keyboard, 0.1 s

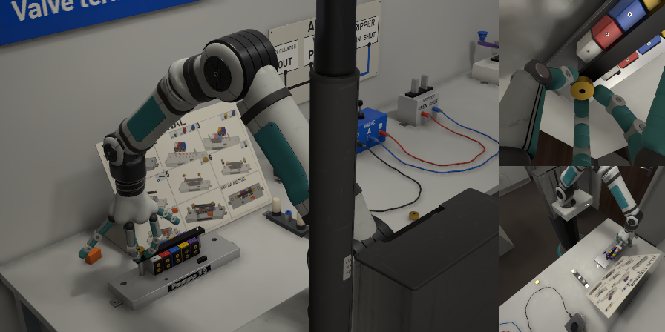R -272 841 1280, 0 100 0, 55 0 -83, 25, tips 0 -20 147, 113 -37 129, 12 17 147, -12 16 146, -113 -37 129. Base. Camera 935, -2 45 89, 100 3 0

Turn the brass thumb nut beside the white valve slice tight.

> x17 thumb 0 -3 0 middle -1 -2 0
